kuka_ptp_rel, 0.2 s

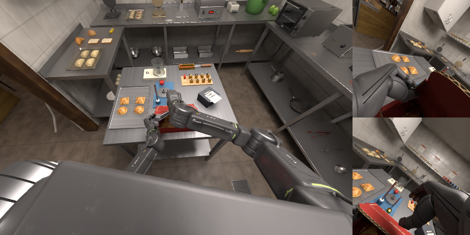R joints 49 13 -77 110 -4 -77 69, 488 106 256, 38 19 -90, 86 28 42, 51, tips 13 8 105, 18 71 105, 3 71 105, -10 71 102, -23 73 92. L joints -15 8 -21 111 -59 -54 156, 471 193 141, 93 -21 -31, -16 -97 17, 3, tips 13 -29 105, 18 -44 106, 3 -45 105, -11 -44 102, -24 -41 92. Torso joints 935. Base. Head 9 58. Camera 120 12 711, 53 9 -85, 16 -99 0

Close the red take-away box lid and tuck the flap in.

R: PTP_REL {A1 -0.07, A2 -0.69, A3 -0.89, A4 -0.85, A5 -0.06, A6 0.23, A7 -1.17}
R: GRIP(51.3)
L: GRIP(0.0)
